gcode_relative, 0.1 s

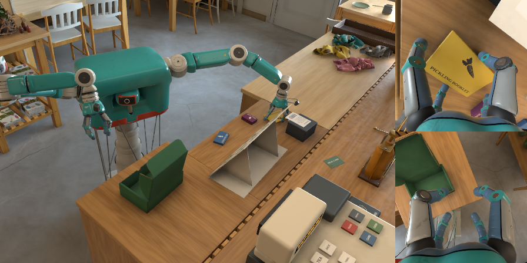R 426 -231 1110, 50 -1 -87, -62 -70 -35, 63, tips 0 -38 123, 38 0 123, 0 38 123, -38 0 123. L 320 770 820, 0 0 -100, 100 2 0, 81, tips 0 48 123, 77 0 121, 0 -46 123, -85 0 117. Base. Camera 1486 -434 1973, -67 40 -63, 47 88 5

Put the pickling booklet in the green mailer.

T1 G91 G1 X0.0 Y0.0 Z0.0 A0.0 B0.0 C0.0 S62.8
T2 G91 G1 X-0.1 Y-3.4 Z18.8 A0.0 B0.2 C-0.5 S65.9
